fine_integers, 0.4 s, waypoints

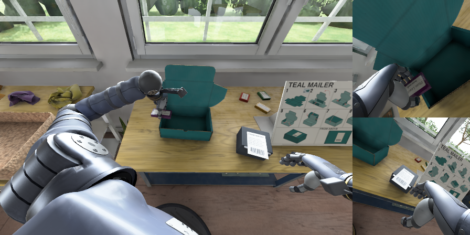R 441 -171 871, -3 14 -99, 92 40 3, 68, tips 15 5 124, 21 88 125, 4 89 125, -13 89 121, -27 90 109. L 413 347 875, -15 2 -99, -89 -45 13, 47, tips 15 -14 124, 21 -76 125, 4 -76 125, -12 -75 122, -27 -91 109. Base. Head 36 48. Camera 114 46 1302, 54 39 -74, 59 -81 0
44053,-17091,87061,-16647,-25428,-1577,6819,1466,531,12431,2080,8844,12530,358,8856,12525,-1260,8883,12126,-2736,9010,10888,41286,34747,87527,26077,-16150,-2142,4726,1495,-1379,12416,2129,-7612,12498,388,-7597,12480,-1218,-7548,12164,-2744,-9057,10875,0,0,0,6268,8398

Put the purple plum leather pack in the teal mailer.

44060,-17104,87047,-16639,-25420,-1588,6819,1534,572,12419,2084,8825,12531,355,8836,12523,-1263,8863,12126,-2721,9082,10844,46357,29200,84176,27490,-15732,-414,3269,1514,-2152,12372,2122,-7272,12453,395,-7493,12435,-1265,-7396,12184,-2740,-9066,10889,4,0,1,6266,8398
